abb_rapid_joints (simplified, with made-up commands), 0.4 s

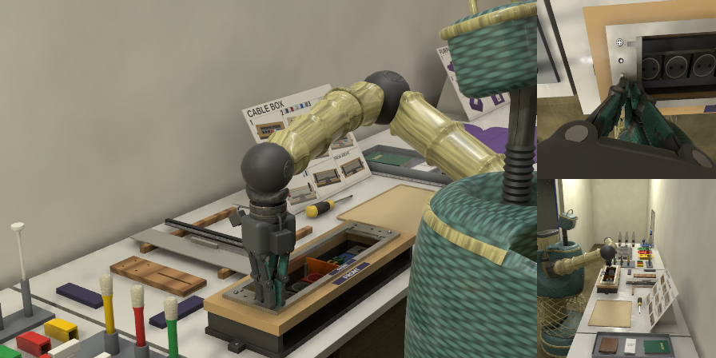R joints 112 4 95 119 112 85 -60, 377 227 94, 0 0 -100, -7 -100 0, 7. Torso joints 367. Base. Camera -621 964 698, 77 -57 -30, -60 -80 -2
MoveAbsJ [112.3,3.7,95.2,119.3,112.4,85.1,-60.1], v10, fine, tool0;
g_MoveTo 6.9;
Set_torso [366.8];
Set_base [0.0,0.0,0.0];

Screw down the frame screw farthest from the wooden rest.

MoveAbsJ [119.7,4.5,90.1,120.3,117.4,77.9,-13.0], v80, fine, tool0;
g_MoveTo 0.0;
Set_torso [365.7];
Set_base [0.1,0.1,0.0];
